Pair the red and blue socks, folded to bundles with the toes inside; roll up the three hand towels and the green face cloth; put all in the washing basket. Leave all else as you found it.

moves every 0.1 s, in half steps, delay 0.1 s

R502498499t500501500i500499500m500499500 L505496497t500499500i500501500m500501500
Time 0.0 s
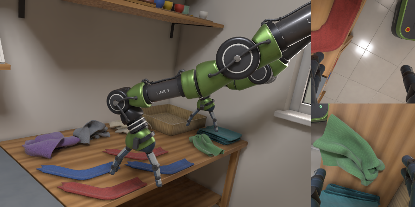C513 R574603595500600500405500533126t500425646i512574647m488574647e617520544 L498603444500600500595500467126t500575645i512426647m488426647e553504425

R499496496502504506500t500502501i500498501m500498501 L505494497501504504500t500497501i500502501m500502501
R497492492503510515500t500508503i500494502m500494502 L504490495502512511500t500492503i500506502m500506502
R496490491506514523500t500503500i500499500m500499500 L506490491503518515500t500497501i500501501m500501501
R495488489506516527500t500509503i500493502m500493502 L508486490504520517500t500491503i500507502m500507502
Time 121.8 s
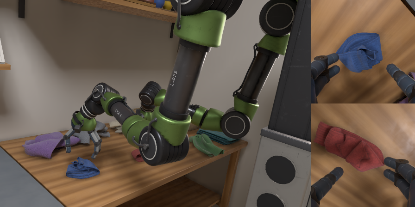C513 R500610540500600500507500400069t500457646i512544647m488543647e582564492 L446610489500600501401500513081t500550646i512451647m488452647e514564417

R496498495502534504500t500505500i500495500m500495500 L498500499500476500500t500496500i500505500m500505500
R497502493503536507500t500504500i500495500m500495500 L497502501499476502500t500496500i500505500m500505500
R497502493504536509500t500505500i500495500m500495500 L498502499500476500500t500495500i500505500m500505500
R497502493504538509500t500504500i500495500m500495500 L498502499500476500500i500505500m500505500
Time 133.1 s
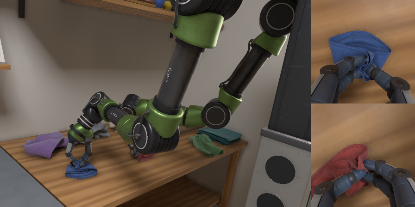C513 R497626536495600505412498453000t500496640i512508644m488504644e565559497 L443621489500600500412500453000t500507646i512495647m488495647e508561426

R514466511504480512500t500514492m500488494
R515462514503478514500
R517464518501472513500
R518466524498466511500t500515492
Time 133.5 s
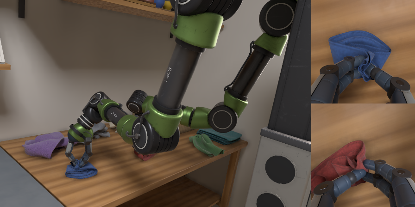C513 R498621538488599505417493444000t500496640i512508645m488504644e571561496 L443621489500600500412500453000t500507646i512495647m488495647e508561426

R521470527496462507500m500488494
R521470530494462506500
R521472530494462506500i500483492
R522474528496464507500
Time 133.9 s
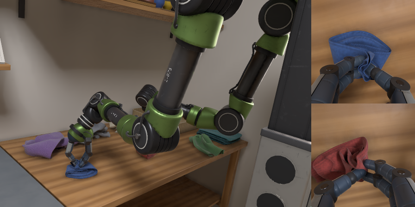C513 R501615543482598498433487427000t500496641i512508645m488504644e578563495 L443621489500600500412500453000t500507646i512495647m488495647e508561426

R516482520498474503500
hold
R503496502
hold
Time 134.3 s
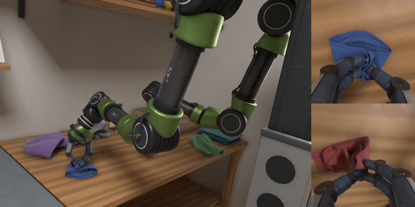C513 R504612546481598494445484418000t500496641i512508645m488504644e581563495 L444621489500600500412500453000t500507646i512495647m488495647e508561426

hold
hold
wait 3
R510500514497490505500
R518502528495478508500
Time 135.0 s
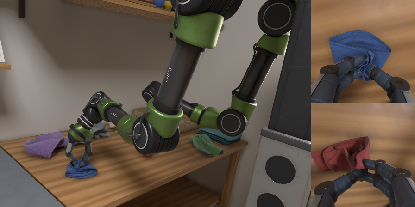C513 R504612546481598494445484418000t500496641i512508645m488504644e581563495 L443621489500600500412500453000t500507646i512495647m488495647e508561426

R525506539492470512500
R525508542490466512500
R525514542490468512500
R522520540489472510500
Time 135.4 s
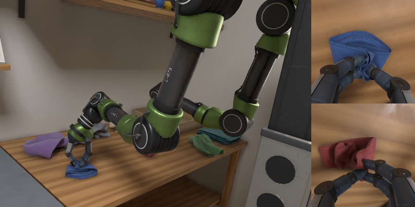C513 R507614553476596485462476411000t500497640i512508645m488504644e584564495 L444621489500600500412500453000t500507646i512495647m488495647e508561426

R520524536487474509500
R517524532487476509500
R514522526491482506500m500488494
R511520516
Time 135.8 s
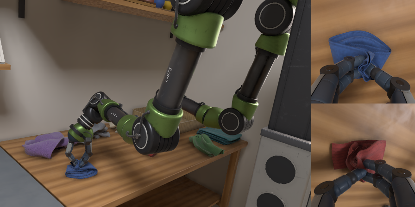C513 R510618559475593474477468408000t500497640i512509645m488504644e584564498 L443621489500600500412500453000t500507646i512495647m488495647e508561426

R506518509
R504514505
hold
hold
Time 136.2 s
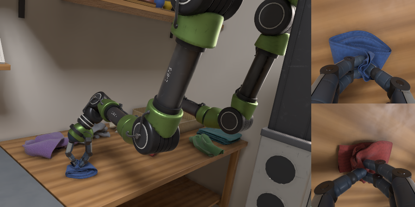C513 R511621561475593472480467408000t500497640i512509645m488504644e584563500 L444621489500600500412500453000t500507646i512495647m488495647e508561426

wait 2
R502498501
R502498501503500499500t500512494i500485493m500490495
R501498503504500498500t500507497i500489496m500494497
R501498503t500496502i500499499m500504501
R502496504502500497500t500489504i500505501m500510502
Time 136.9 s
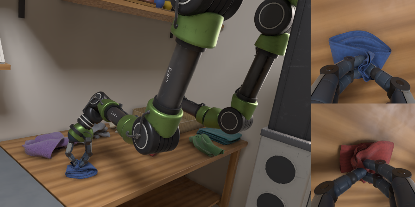C513 R512621562475593473480468408000t500497641i512509645m488504644e584563500 L443621489500600500412500453000t500507646i512495647m488495647e508561426

R502496504502500497500t500487505i500507502m500512503
R502496504504500498500t500486504i500509502m500510502
R501496503504500498500t500493502i500506501m500506501
R502496501504500498500t500496500i500505500m500505500
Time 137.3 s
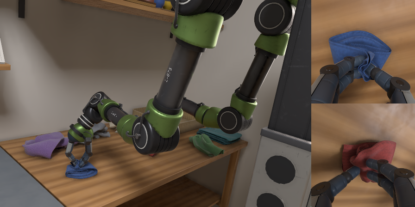C513 R512621562477594474479469407013t500484646i512515647m488514646e583563500 L443621489500600500412500453000t500507646i512495647m488495647e508561426

R502496501504500498500t500498499m500504500
R502496501504500498500t500497499i500504499m500504500
R502494504504500498500t500497500i500503500m500504500
R502482501506500494500t500496500i500504500m500504500
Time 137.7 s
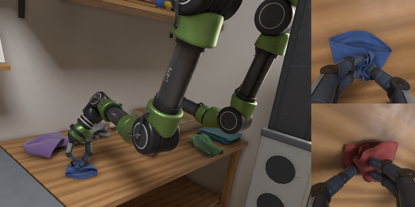C513 R512621563478595476479472407022t500480645i512519647m488519646e583563500 L443621489500600500412500453000t500507646i512495647m488495647e508561426

R500468500508500491500t500496500i500504500m500504500
R499458497512500489500t500496500i500504500m500504500
R500456496515500488500t500496500i500504500m500504500 L501498498
R499462490515496488500t500496500i500504500m500504500
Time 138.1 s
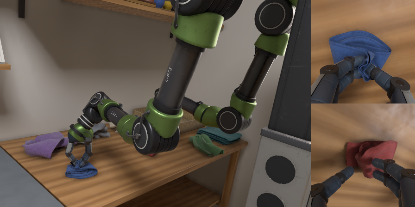C513 R512616564482597481478477405032t500475645i512524647m488524647e582563500 L443621489500600500412500453000t500507646i512495647m488495647e508561426

R498468485516492486500t500496500i500504500m500504500
R496472481517488485500t500495500i500505500m500505500
R495476478519486486500
R495476478519486486500t500494500i500506500m500506500
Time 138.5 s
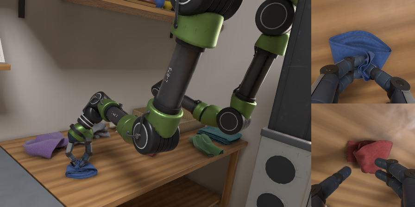C513 R512610562491599490480488403041t500470645i512529647m488529647e582563498 L444621489500600500412500453000t500507646i512495647m488495647e508561426

R497478479516488486500t500496500
R498484485511492490500
R501492491
hold
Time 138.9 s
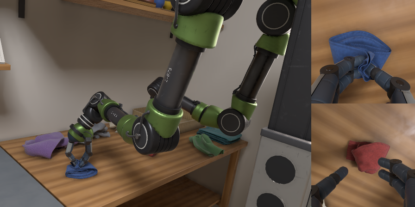C513 R511607559499600499487499401052t500465645i512534647m488534647e582563496 L443621489500600500412500453000t500507646i512495647m488495647e508561426

hold
hold
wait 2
L511486505500494500500
L521474511500488500500
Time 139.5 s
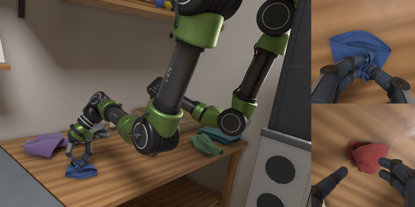C513 R511607558500600500487500401052t500465645i512534647m488534647e582563496 L444621489500600500412500453000t500507646i512495647m488495647e508561426

L531466518500484500500
L536468521498482499500
L543474525498482499500
L547480530500480500500
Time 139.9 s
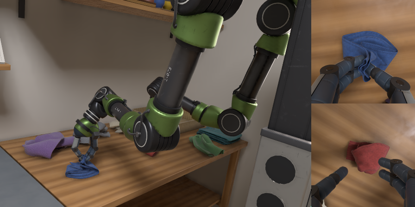C513 R511607558500600500487500401052t500465645i512534647m488534647e582563496 L449616493500600500417500445000t500507646i512495647m488495647e509561428

L552488533500480500500
L556498536500480500500
L557510537500482500500
L556520536500482500500
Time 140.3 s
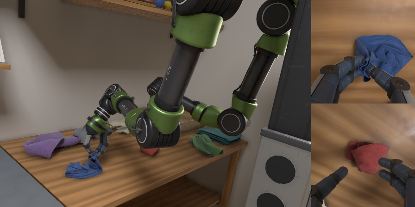C513 R511607558500600500487500401052t500465645i512534647m488534647e582563496 L458614499500600500424500435000t500507646i512495647m488495647e509560432

L549526534501482498500
L544530531501484498500
L536530525501488498500
L529528518500492500500
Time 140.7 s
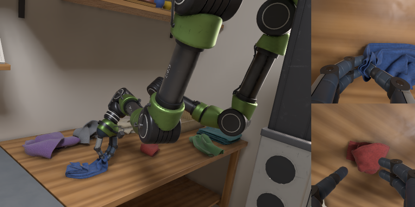C513 R511607559500600500487500401052t500465645i512534647m488534647e582563496 L466619505500600500431500428000t500507646i512495647m488495647e510559437

L522526514
L517524511500496500500
L510516506
hold
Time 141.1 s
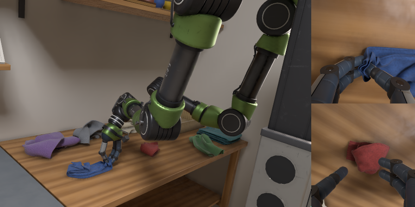C513 R511607558500600500487500401052t500465645i512534647m488534647e582563496 L470624507500600500433499426000t500507646i512495647m488495647e511557440

hold
hold
hold
R503498499501486498500t500497500i500503500m500503500 L503498499t500473484i500520489m500522488
R504498500501474498500t500496500i500504500m500504500 L504500500t500479488i500515492m500517491
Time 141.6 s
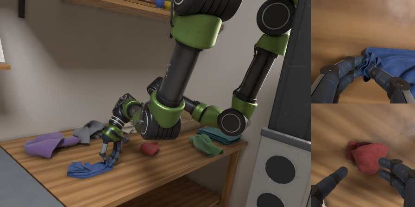C513 R511607559500600500487500401052t500465645i512534647m488534647e582563496 L470624508500600500433500425000t500507646i512495647m488495647e511557440

R506498502500464500500t500495500i500505500m500504500 L505500503t500494496i500502497m500504496
R506496502502462501500m500504500 L507500504t500502500i500497500m500497499
R506496502502462501500t500496500i500504500m500504500 L507498504t500508500i500491500m500492499
R504496500500462500500t500496500i500504500m500504500 L507500504t500506500i500494500m500494500
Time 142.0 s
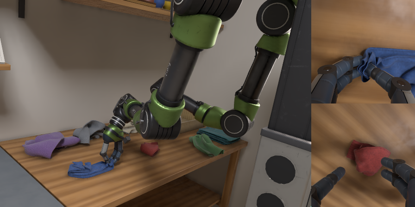C513 R512606559500600500508500400062t500460645i512539647m488539647e584564495 L471625509500600500433500425000t500509645i512492647m488492647e511557441

R503496502500462500500t500495500i500505500m500504500 L505500503t500509500i500491500m500492500
R503496502500462500500m500504500 L505500503t500504500i500496500m500496500
R506498502500462500500t500496500i500504500m500505500 L505500503t500504500i500496500m500496500
R507498500500460500500t500497500i500504500 L507498504t500502500i500497500m500497500
